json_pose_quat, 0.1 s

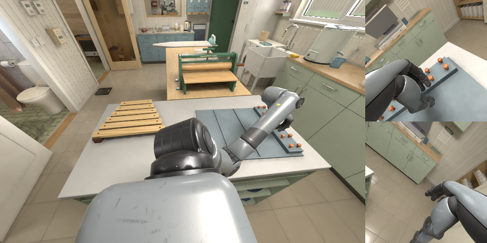R 586 -68 339, 0 0 -100, 100 0 0, 96, tips 17 -13 122, 29 106 123, 6 107 125, -18 107 121. L 601 450 106, 0 0 -100, -100 8 0, 22, tips 17 -28 124, 25 -66 124, 6 -66 125, -13 -40 67. Base. Head 83 45. Camera 60 81 587, 8 71 -70, 99 -12 0
{"right": {"position": [0.586, -0.068, 0.339], "rotation": [0.000, -0.707, -0.707, 0.000], "gripper": 0.096, "thumb": [0.017, -0.013, 0.122], "index": [0.029, 0.106, 0.123], "middle": [0.006, 0.107, 0.125], "ring": [-0.018, 0.107, 0.121]}, "left": {"position": [0.601, 0.450, 0.106], "rotation": [0.001, -0.680, 0.734, -0.001], "gripper": 0.022, "thumb": [0.017, -0.028, 0.124], "index": [0.025, -0.066, 0.124], "middle": [0.006, -0.066, 0.125], "ring": [-0.013, -0.040, 0.067]}, "base": [0.000, 0.000, 0.000], "head": [1.451, 0.781]}

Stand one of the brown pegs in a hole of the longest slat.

{"left": {"position": [0.638, 0.413, 0.106], "rotation": [0.001, -0.650, 0.760, -0.004], "thumb": [0.017, -0.027, 0.124]}}
